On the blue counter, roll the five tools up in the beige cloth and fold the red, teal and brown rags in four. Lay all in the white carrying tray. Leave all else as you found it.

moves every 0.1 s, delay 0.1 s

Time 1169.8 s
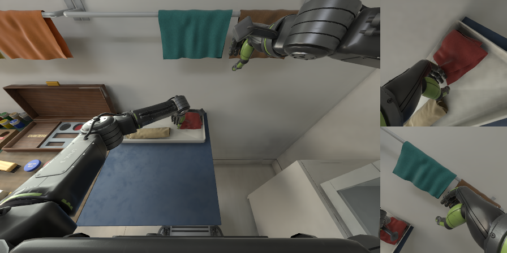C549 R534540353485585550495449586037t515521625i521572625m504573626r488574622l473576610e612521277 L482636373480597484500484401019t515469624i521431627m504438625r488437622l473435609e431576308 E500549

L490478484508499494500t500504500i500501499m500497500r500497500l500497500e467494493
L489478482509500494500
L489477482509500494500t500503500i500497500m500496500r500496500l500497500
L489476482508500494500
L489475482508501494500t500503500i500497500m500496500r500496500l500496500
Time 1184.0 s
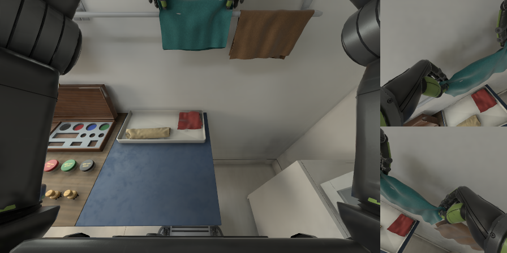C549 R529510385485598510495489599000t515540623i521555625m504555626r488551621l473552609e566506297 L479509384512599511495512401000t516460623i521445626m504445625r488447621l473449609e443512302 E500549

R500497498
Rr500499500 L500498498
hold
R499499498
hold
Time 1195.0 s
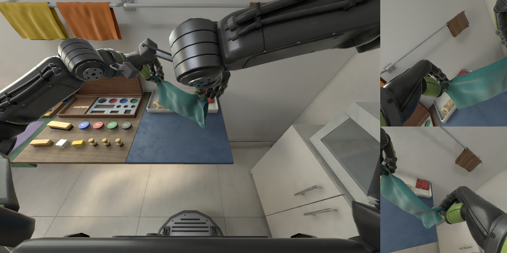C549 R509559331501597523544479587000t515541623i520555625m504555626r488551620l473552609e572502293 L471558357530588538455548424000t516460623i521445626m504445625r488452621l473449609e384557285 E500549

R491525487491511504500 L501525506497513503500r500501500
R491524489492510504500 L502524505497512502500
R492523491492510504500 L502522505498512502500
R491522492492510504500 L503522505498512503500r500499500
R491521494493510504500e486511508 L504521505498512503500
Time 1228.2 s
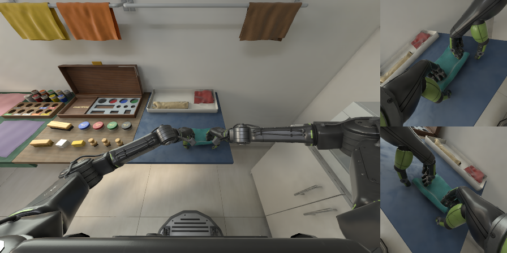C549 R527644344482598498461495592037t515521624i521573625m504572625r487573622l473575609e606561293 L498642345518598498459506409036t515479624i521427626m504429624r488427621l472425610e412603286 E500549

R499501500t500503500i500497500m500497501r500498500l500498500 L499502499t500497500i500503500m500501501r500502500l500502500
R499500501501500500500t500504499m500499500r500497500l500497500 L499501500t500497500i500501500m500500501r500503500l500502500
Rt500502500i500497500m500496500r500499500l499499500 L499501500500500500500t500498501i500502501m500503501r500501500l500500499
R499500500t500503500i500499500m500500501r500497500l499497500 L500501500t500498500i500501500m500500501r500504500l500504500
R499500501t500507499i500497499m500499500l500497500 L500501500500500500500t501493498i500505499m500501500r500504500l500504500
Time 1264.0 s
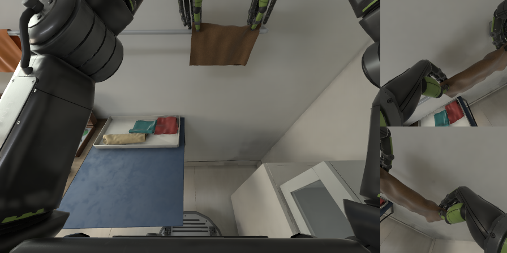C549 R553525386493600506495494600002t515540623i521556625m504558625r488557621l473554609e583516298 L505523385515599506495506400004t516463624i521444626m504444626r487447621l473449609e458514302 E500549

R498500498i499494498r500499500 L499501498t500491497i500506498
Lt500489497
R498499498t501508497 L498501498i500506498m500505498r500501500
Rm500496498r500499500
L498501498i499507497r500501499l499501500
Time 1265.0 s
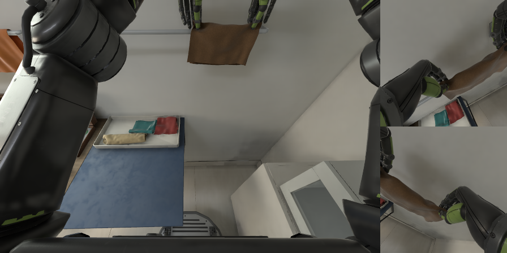C549 R553524386493600505495495600000t515540623i521556625m504555625r488554622l473553609e582516298 L506522385515599505495506400000t516460623i520445626m504447625r487450621l473450609e460514301 E500549

L498499497501500500500
R499497498501500500500r500499500 L498499497
R498497498 L498498497501500500500
R499496497502500500500 L498497497502500499500e494498500
R499495497503500500500 L498496496503500499500e490497502
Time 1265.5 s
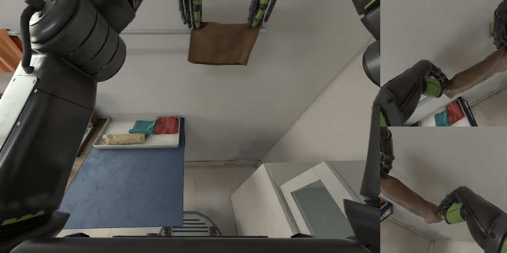C549 R553523386493600506495493600000t515540623i521556625m504555625r488553621l473552609e582516298 L506522385515599506495507400000t516460623i520445626m504448625r487450621l473450609e460514301 E500549

R498494497503500500500r500499500 L497495496503500500500e493499501
R498494498503500499500 L498494497503500500500e495500501
R499494498504500499500 L499495498503500500500e496500500
R499495498503500500500r500499500 L499496498503500500500e496501500
R499497498
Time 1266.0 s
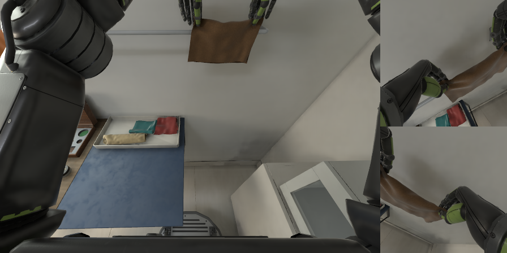C549 R553521386494599512495487599000t515540623i521556625m504555625r488552621l473552609e585516297 L506520385516598512495513401000t516459623i520445626m504448624r487450621l473450609e454513301 E500549

R499498498501500500500 L498498497
Rr500499500
L498499498
hold
Rr500499500
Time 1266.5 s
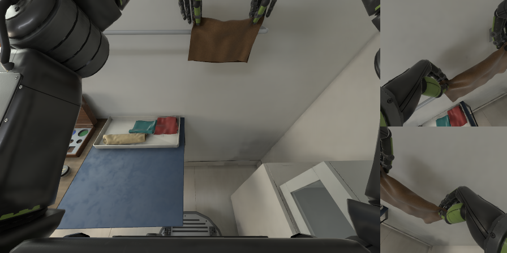C549 R553521386493599514495486599000t515540623i521556625m504555625r488551621l473552609e586516296 L505519384515598513495514401000t516459623i520445626m504448624r487450621l473450609e453512301 E500549

hold
hold
Rr500499500
R498499499
hold
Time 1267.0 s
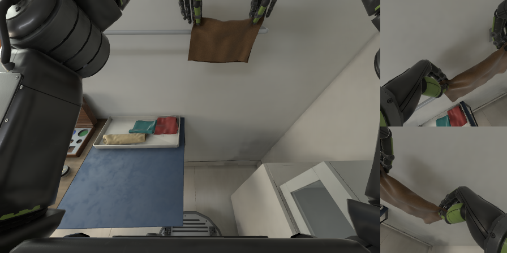C549 R553521386493599514495486599000t515540623i521556625m504555625r487550621l473552609e586516296 L506519384515598513495514401000t516459623i520445626m504448624r487450621l473450609e453512301 E500549

hold
hold
hold
R499497497 L498498497501500500500
R499492493502500501500t501510497i499492498 L498493493503500500500t500490497i500508497m501502499
R499486488504500501500t501511496 L498487488505500500500
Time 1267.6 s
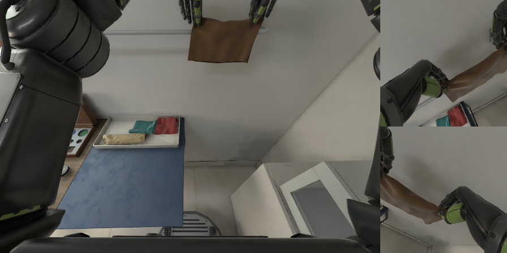C549 R553521386493599514495486599000t515540623i521556625m504555625r487549621l473552609e586516296 L506519384515598514495515401000t516459623i520445626m504448624r487450621l473450609e453512301 E500549

R500481483506500501500m501497498r500499499 L498481483507500500500t500489496
R500478480508499502500t501512496i500492497m501496499l500499500 L498478480508500501500i499509497
R500479479508499502500 L497479479509500501500m500503499
R499482478508500501500 L498482479509500500500
R499484477508500501500i499491497m500496498e518498485 L498483478508500500500
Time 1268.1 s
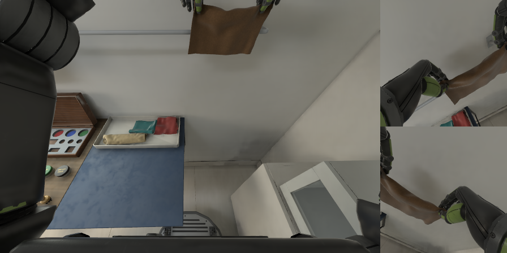C549 R553511378490596525494474596000t515540624i521555626m505554625r488548620l473551609e594515291 L505510377514595527495528404000t516459623i520444626m505448625r487450621l473450609e443508300 E500549

R499485476508499501500 L498485476508500500500
R499486474508499501500 L499487474508500500500
R499488472508500501500 L499489472508500500500e483492491
R499491472507500501500t501513495 L498490472507500500500e484492490
R499494472506500501500 L498494472506500500500e487494493
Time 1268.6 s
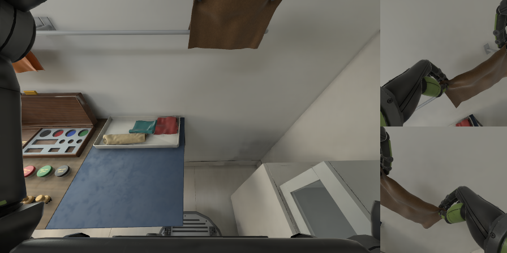C549 R553504366488591540495459591000t515540624i521555626m504554625r488548620l473551609e605516282 L505503365513590542495543410000t516459623i520445626m504448625r487450621l473450609e433504296 E500549

R499501473504499500500 L499501472504500500500e488497495
R499508473502499500500 L498507473502500500500e488499496
R499514473501499501500 L499513473501501500500e488501497
R499517473501500501500 L499517473501501500500e489502498
R499516477501500501500 L499516476501500500500e491502498
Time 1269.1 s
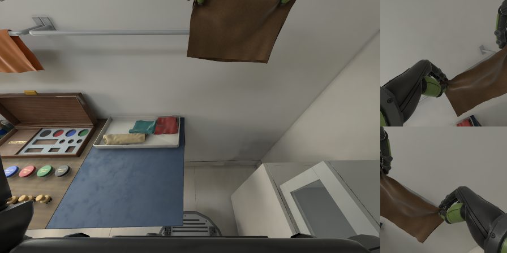C549 R553506352487587547495452588000t515540624i521555626m504554625r488548620l473551609e614520274 L505505351514586549495550413000t516459623i520445626m504448625r487450621l473450609e425502293 E500549

R499512482 L498512482e494501499
R499507490500499500500 L498507490
hold
hold
R498499499
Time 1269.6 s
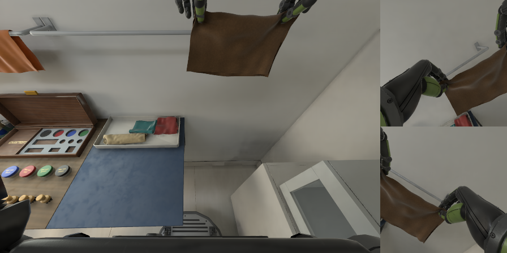C549 R554512345486586548495451587000t515540624i521555626m504554625r488548620l473551609e618524270 L505511344513586550495551414000t516459623i520445626m504448625r487450621l473450609e422503292 E500549

hold
hold
B499501500
B496506500
L498499498 B490513500
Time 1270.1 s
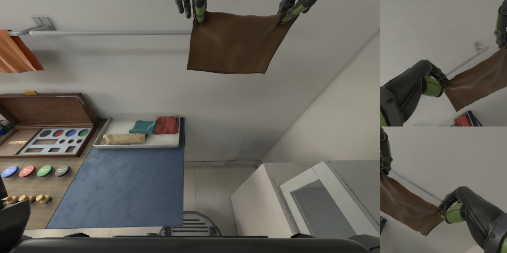C549 R553512345486587548494451587000t515540624i521555626m504554625r488548620l473551609e618524270 L505511343513586549495550414000t516459623i520445626m504448625r487450621l473450609e422503292 E500549

B484521500
L493497495501500499500 B478529500
B474536499
B469542499
B466546500
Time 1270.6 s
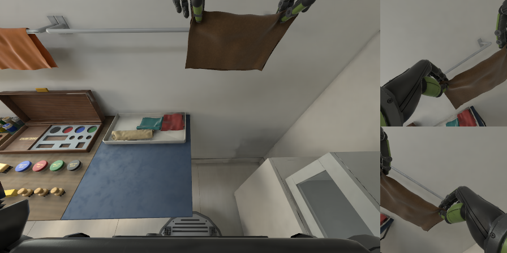C549 R552512344486587548494451587000t515540624i521555626m504554625r488548620l473551609e617523270 L503511343514586550495551414000t516459623i520445626m504448625r487450621l473450609e420503291 E500549

B463550500
B461552500
B459554499
B460554499
B460554500
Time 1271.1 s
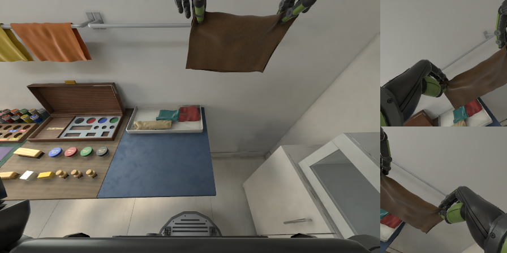C549 R553512344486587548494451587000t515540624i521555626m504554625r488548620l473551609e618524270 L504511343514586550495551414000t516459623i520445626m504448625r487450621l473450609e422503292 E500549

B461553500
B463549500
B467545500
B470541499
B475535499
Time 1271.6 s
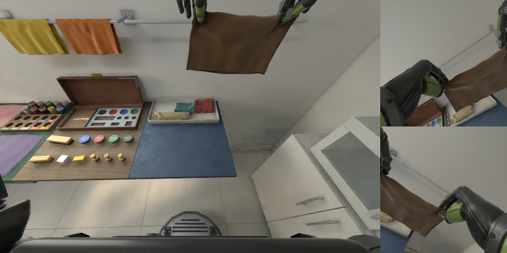C549 R554512345486587548494451587000t515540624i521555626m504554625r488548620l473551609e619524271 L505511344514586550495551414000t516459623i520445626m504448625r487450621l473450609e423503293 E500549

L502500500 B479528500
B485520500
B491512500
hold
hold
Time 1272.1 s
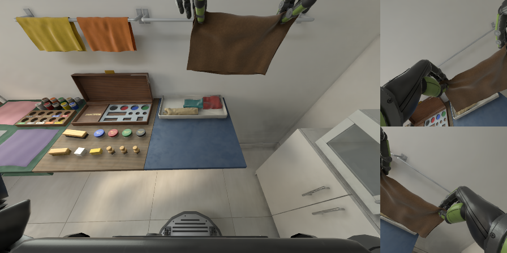C549 R554512345486587548494451587000t515540624i521555626m504554625r488548620l473551609e620524271 L505511344514586550495551414000t516459623i520445626m504448625r487450621l473450609e424503293 E500549

hold
hold
hold
hold
hold
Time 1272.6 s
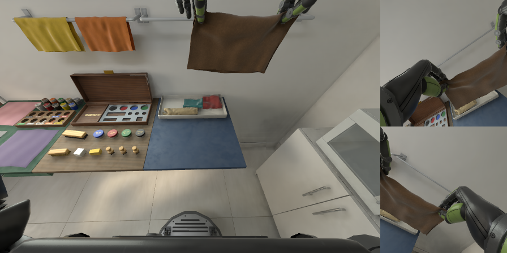C549 R553513345486587548495451587000t515540624i521555626m504554625r488548620l473551609e618524270 L505511343513586550495551414000t516459623i520445626m504448625r487450621l473450609e422503292 E500549

hold
hold
R500499499
hold
hold
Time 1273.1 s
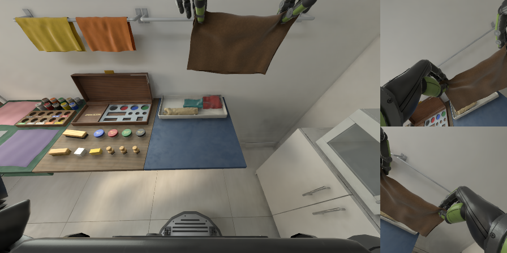C549 R554512345486587548495451587000t515540624i521555626m504554625r488548620l473551609e618524270 L505511343514586550495551414000t516459623i520445626m504448625r487450621l473450609e422503292 E500549

L497498497
hold
R498499499
hold
hold
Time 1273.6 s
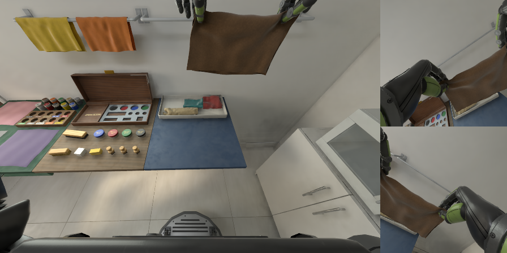C549 R553512344486587548494451587000t515540624i521555626m504554625r488548620l473551609e618524270 L504511343514586550495551414000t516459623i520445626m504448625r487450621l473450609e422503292 E500549

hold
hold
R499503498e500505500 L498503499e500505501
R499511498e500513500 L498511499e500513501
R499519499e500520500 L499519499e500520501
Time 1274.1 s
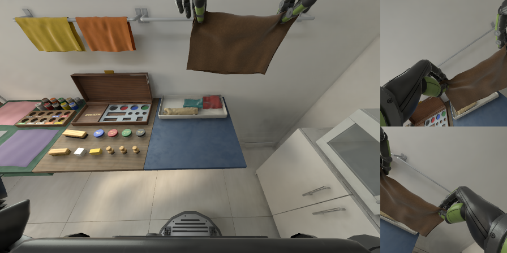C549 R553512344486587548494451587000t515540624i521555626m504554625r488548620l473551609e618524270 L504511343514586550495551414000t516459623i520445626m504448625r487450621l473450609e422503292 E500549

R499521499e500522500 L499522498e500522501
R499519499e500521501 L499520498e500521500
R498514499e499517501 L499514499e501517499
Le501509500
hold
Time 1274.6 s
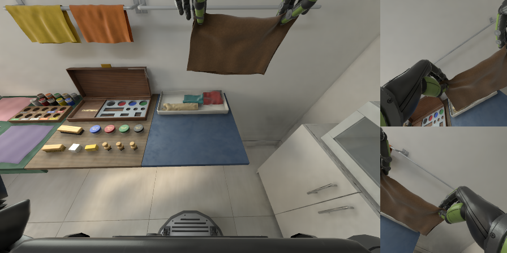C549 R553513345486587548495451587000t515540624i521555626m504554625r488548620l473551609e618524270 L505511343514586550495551414000t516459623i520445626m504448625r487450621l473450609e422503292 E500549

L498499499
hold
hold
hold
R499499498
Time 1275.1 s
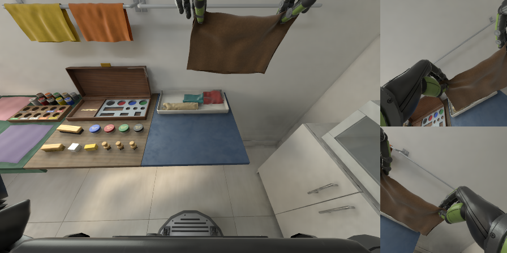C549 R553512345486587548494451587000t515540624i521555626m504554625r488548620l473551609e618524270 L505511344514586550495551414000t516459623i520445626m504448625r487450621l473450609e422503292 E500549

hold
hold
hold
R493505498500501500500 L493505500500501500500
R487512497499503500500 L486512501501502500500
R482518496498504500500 L480518503501502500500
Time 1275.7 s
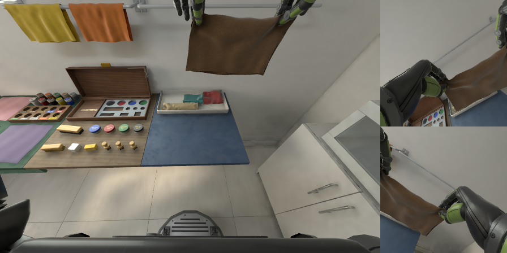C549 R552514344486587548496451587000t515540624i521555626m504554625r488548620l473551609e618524271 L503513344514586550494551414000t516459623i520445626m504448625r487450621l473450609e421504293 E500549

R479520495498505499500 L477521505501503500500
R478523495498506499500 L477524505501504500500
R477525495498506500500 L477526505501504500500
R477526494497506500500 L477526505501504501500e472521495
R477526494497507500500 L477526505500504501500e473520493
